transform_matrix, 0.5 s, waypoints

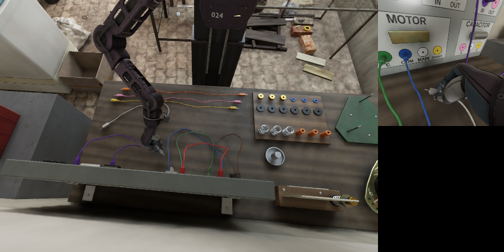R 491 -225 26, 40 42 -82, 72 -69 0, 3, tips 10 26 105, 14 45 106, 6 38 54, -8 36 49, -18 34 44. Base. Camera 651 -64 739, -36 -6 -93, -9 100 -3
matrix: 0.564 0.724 0.396 0.491 0.591 -0.690 0.418 -0.225 0.576 -0.002 -0.817 0.026; gripper: 0.003; thumb: 0.010 0.026 0.105; index: 0.014 0.045 0.106; middle: 0.006 0.038 0.054; ring: -0.008 0.036 0.049; little: -0.018 0.034 0.044
base: 0.000 0.000 0.000

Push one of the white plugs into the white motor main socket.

matrix: 0.575 0.715 0.398 0.491 0.582 -0.699 0.416 -0.225 0.575 -0.008 -0.818 0.020; gripper: 0.000; thumb: 0.013 0.037 0.103; index: 0.015 0.037 0.104; middle: 0.006 0.038 0.055; ring: -0.009 0.036 0.049; little: -0.018 0.034 0.045
